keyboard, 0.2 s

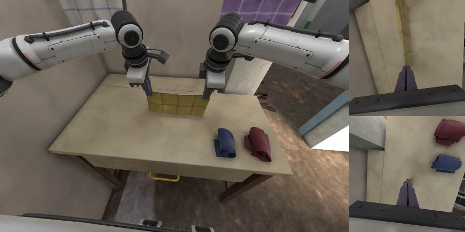R 129 345 413, 4 95 30, -10 30 -95, 2. L -106 346 439, 3 95 30, -10 30 -95, 2. Base. Head 6 49. Camera 1285, 0 75 66, 100 0 0

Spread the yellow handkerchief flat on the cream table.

R> x2 L> z3
